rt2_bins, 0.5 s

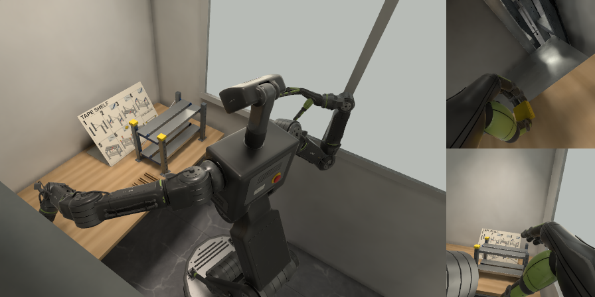R 119 -317 1246, 40 65 -65, 81 7 58, 96, tips 15 -12 123, 21 106 124, 4 106 125, -13 107 122, -28 104 102. L 431 660 830, -1 0 -100, 25 -97 0, 25, tips 15 -28 124, 23 -68 125, 6 -68 125, -10 -40 58, -21 -40 52. Base. Camera -366 529 1863, 51 -52 -69, -65 -75 8

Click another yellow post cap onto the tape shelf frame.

0 128 128 128 128 128 128 0 128 128 128 128 128 128 128 128 128 128 128 128 128 128 128 129 123 131 128 128 128 229 127 133 131 129 125 130 128 125 130 128 127 127 128 127 127 128 128 128
